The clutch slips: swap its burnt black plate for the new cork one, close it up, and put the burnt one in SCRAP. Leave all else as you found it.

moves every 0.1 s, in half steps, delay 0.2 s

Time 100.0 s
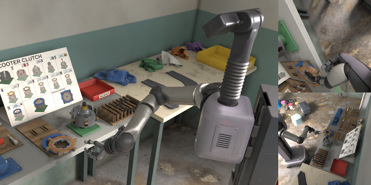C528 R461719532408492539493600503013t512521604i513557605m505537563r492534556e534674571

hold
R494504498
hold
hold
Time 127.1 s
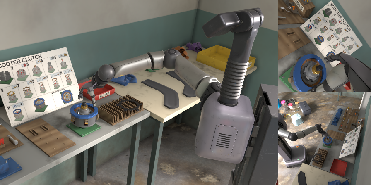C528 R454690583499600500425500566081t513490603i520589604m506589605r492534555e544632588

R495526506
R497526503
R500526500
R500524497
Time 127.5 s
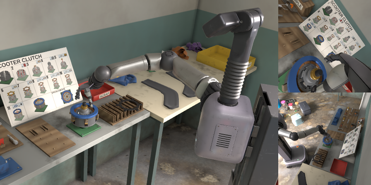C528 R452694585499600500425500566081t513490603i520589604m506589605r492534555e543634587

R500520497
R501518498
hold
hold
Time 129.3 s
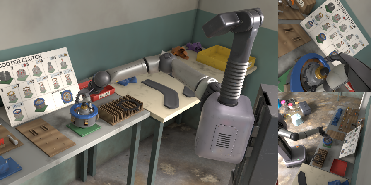C528 R452699585499600500425499566081t513490603i520589604m506589605r492534555e542636587

R500522497
R503524497498500499500
R501530498m500500501
R501536498
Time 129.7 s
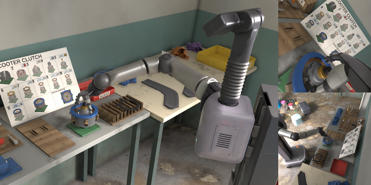C528 R452701585499600501425498566081t513490603i520589604m505590604r492534555e541637586

R501542498
R501548498m500499502
R503550500
R503536500m501499503
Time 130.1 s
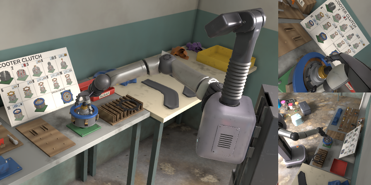C528 R452702585497600501425498566081t512490603i520589604m505590604r492534555e540637586

R502516501
R502498501t502499499m501498503
R500482503e508496507
R500480500
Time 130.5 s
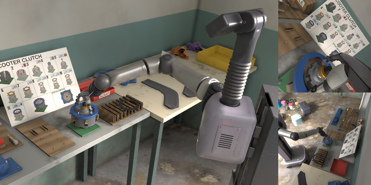C528 R452701585498600501425498566081t512490603i520589604m505591605r492534555e541637586

Rt499499500
R504490495t499500501m500500499
hold
hold
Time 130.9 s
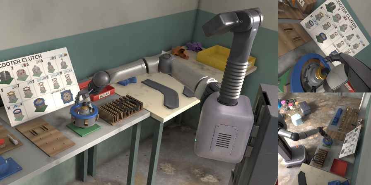C528 R452699585500600500425500566081t513489602i520589604m505589607r492534555e541636587

Rm500501499
hold
hold
hold
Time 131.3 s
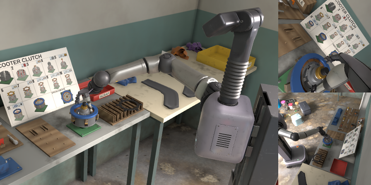C528 R452699585500600500425500566081t513489603i520589604m505590605r492534555e541636587

R501486498t500502501i500496501m500497500
R501472498t500511501i500485501m500489500
R508454499t500511501i500485501m500488500
R520442504t500512501i500487500m500488500
R552448514i500489500m500488500
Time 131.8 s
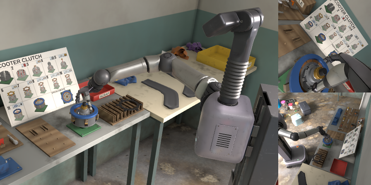C528 R452696585500600500425500566076t513494604i520580605m505583605r492534555e542635587

R582460524t500506499i500495500m500488500
R606476534500502500500t500508499i500495500m500495500
R615488542t500509500i500497500m500495500
R615502550t500513499i499491499m500493498
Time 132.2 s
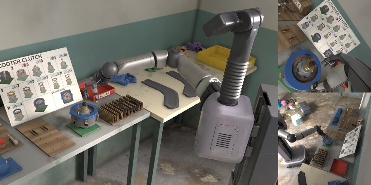C528 R462688589500600500425500566051t513505605i520568605m505569605r492534555e550632592

R613514556t500501500i500498500m500497500
R610522562t501513498i499493499m500493499
R608526565t500498500i500503500m500502501
R606530564
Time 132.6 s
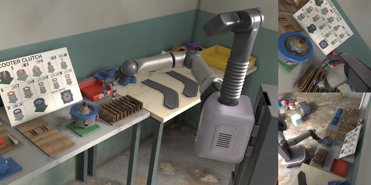C528 R485689600499600500426500567036t513515604i520563605m505564605r492534555e576637603

R603532561
R590540552501504498500
R575548542501508498500
R559558530501510498500
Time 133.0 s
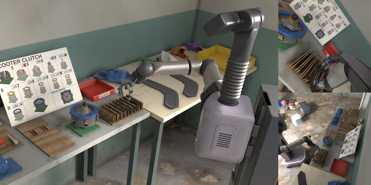C528 R503695611499600500426500567039t513514604i520565605m505565605r492534555e596648604

R547560522500512500500
R535550515500512500500
R523536510
R513520503
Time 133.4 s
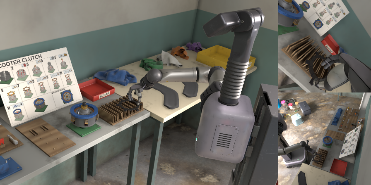C528 R512705616500600500431500572039t513513604i520565605m505565605r492534555e604653602

R506508502500502500500
hold
hold
hold
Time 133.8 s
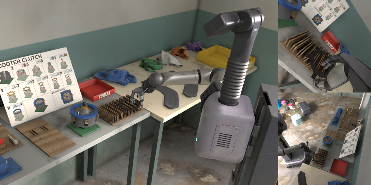C528 R514708617500600500432500573039t513513604i520565605m505565605r492534555e605654602

hold
hold
R497498497
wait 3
R498508499
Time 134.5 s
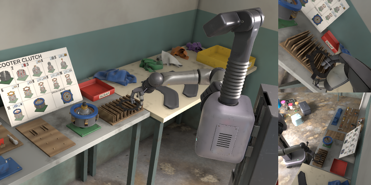C528 R514708617500600500432500573039t513513604i520565605m505565605r492534555e605653602

R498518499
R498526499
R498526499
R501520496501500498500
R504514493
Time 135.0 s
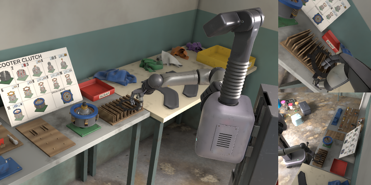C528 R513711617500600500432500573039t513513604i520565605m505565605r492534555e604653602

R508508488
R511506488
R508506491
R502508494
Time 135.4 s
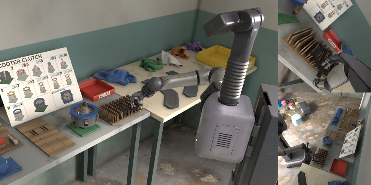C528 R514714616500600500432500573039t513513604i520565605m505565605r492534555e605653602

hold
hold
hold
Rt500505500i500496500m500496500
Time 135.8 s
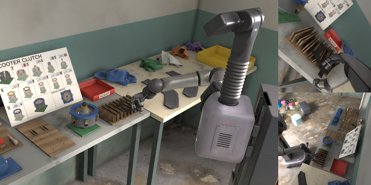C528 R515715615500600500432500574039t513513604i520565605m505565605r492534555e605653602

Rm500495500
Rt500505500i500496500m500495500
Rt500504500i500496500m500495500
Rt500504500m500495500
Rt500501500i500496500m500495500
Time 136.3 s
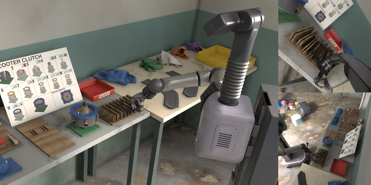C528 R515715615500600500432500574031t513518604i520561605m505561605r492534555e605653602

Ri500501501m500499500
Rt500507499i500499500m500497499
Rt501513497i500497499m500496498r500500497
Rt501516496i499494498m500494497
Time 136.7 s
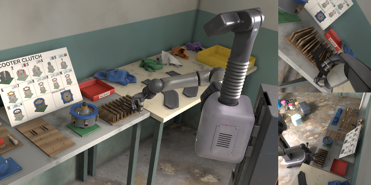C528 R515715615500600500432500573029t513518605i520559605m505558606r492534555e605653602

R501498498t501514496m499493497
R501494498t501514497i499493499m499491498r500500498
R500486497m499491498r500500498
R500470497r500500498
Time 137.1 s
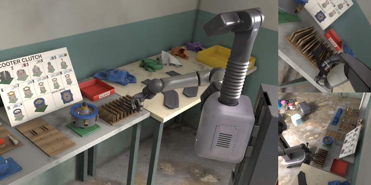C528 R515715615500600500432500573026t513521604i520560605m506559605r492534552e605653602

R498450499
R500422500m500492497r500500498
R498400499
R498388506
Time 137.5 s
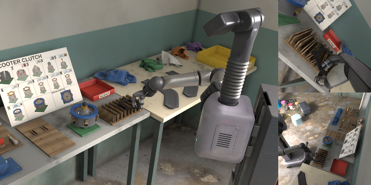C528 R515709615500600500432500574026t513520605i519559605m505558606r492534550e606654601

R495386517500496500500r500501498
R492392536500492500500
R488398553500488500500
R486402565500486500500
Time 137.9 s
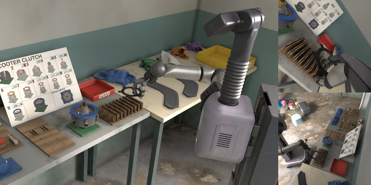C528 R515690617500600500431500573026t513520605i519559605m505558606r492535548e606654601

R485408566500484500500
R488424556500486500500
R491446540
R494468522
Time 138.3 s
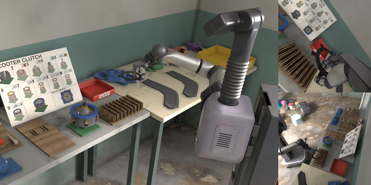C528 R512675628500600500426500567026t513520605i519559605m505558606r492535547e602651603

R496486507503498500500
hold
Rt500515496r500501500
hold
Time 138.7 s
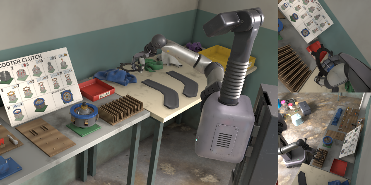C528 R511668633500600500423500564026t513520605i519559605m505558606r492535547e599648603

hold
hold
B502497502
B507487507
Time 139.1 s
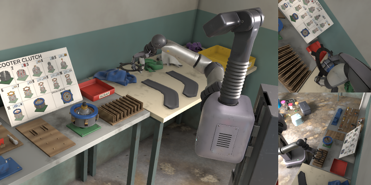C528 R511668633500600500423500564026t512520604i519559605m505558606r492536547e599648603

B513473513
R496504507 B519461519
B523453523
B525450525
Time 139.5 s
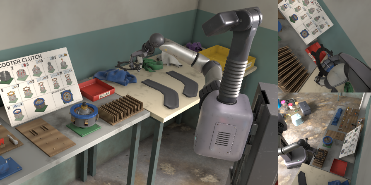C528 R505667638500600501421499562026t512520604i519559605m505558606r492536547e592648614

B524453523
R499496493500500500500 B520461520
B514472514
B507486508
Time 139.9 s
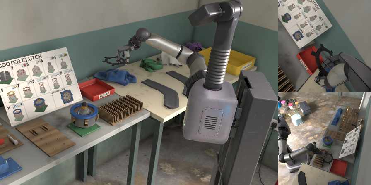C528 R489668654500600500418500557026t512520604i519559605m505558606r492536547e579648631

hold
hold
hold
hold
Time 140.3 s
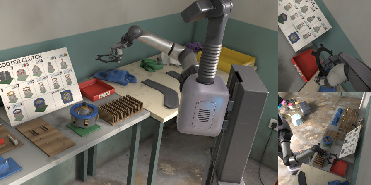C528 R482668658501600500416500554026t512520604i519559605m505558606r492536547e573648639

hold
hold
hold
R497498497
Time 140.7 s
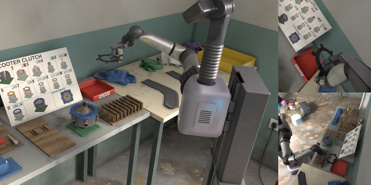C528 R482668658500600500416500554026t512520604i519559605m505558606r492536547e573648639

R486502505
R467508514
R441518524500502500500
R419530532
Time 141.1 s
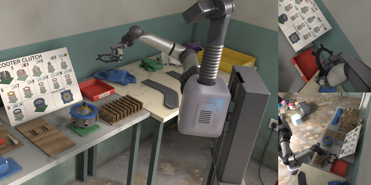C528 R482668658500600500416500554026t512520604i519559605m505558606r492536547e572647639

R419552538500502500500
R430572539500502500500
R451594533499502499500
R469606525496500496500
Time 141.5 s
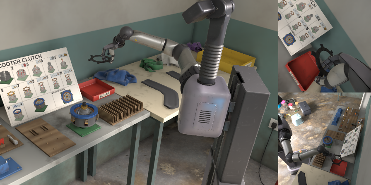C528 R469673664501600500416501555026t512520604i519559605m505558606r492536547e562641639

R484616515496500493500
R491618505495500491500
R497618500495500491500
R501612499495500491500
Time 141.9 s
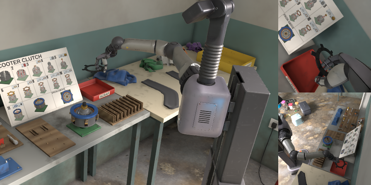C528 R462694669505600497417506555026t512520604i519559605m505558606r492536547e550640636

R501592499495500494500
R501570499
R500550497
R502538496
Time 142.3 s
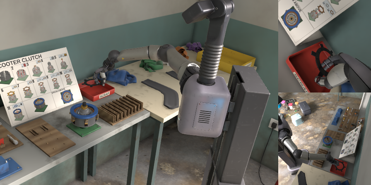C528 R462714669510599493417512555026t512520604i519559605m505558606r492536547e544644634

R503534497
R501532499
R501526499
R500518497
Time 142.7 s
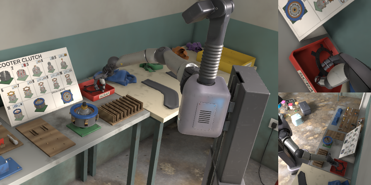C528 R462721669510599493417512555026t512520604i519559605m505558606r492536547e541647633

hold
hold
R501502499
hold
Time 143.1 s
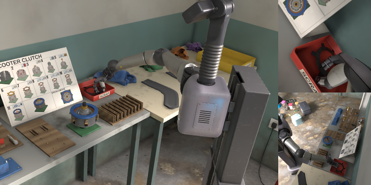C528 R462724669509599493417512555026t512520604i519559605m505558605r492536547e540648633

hold
Rt501511498i500496500m500494498
Rt500504500i500499500m500498500
Rt500499500i500501500m500501500
Rt500499500i500503500m500502500
Rt500498499i500504500m500504500
Ri500504500
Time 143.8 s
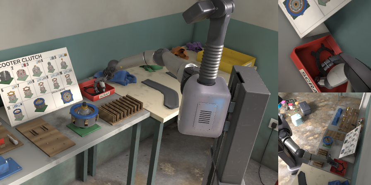C528 R462724669509599493417511555028t512517605i519559605m505558605r492536547e540648633

Ri500504500
Rt500498500i500504500m500503500
Ri500505501m500503501
R502492496m500504501
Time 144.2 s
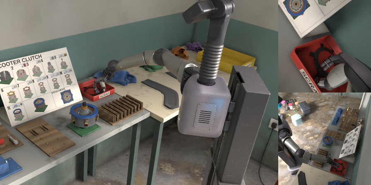C528 R462724669509599493417511555030t512517604i519560605m505560605r492536547e540648633

R502482496t500497500i500505501
R501466499
R501448499i500498500m500500499
R500430497501500501500t500500501m500499500r500499504
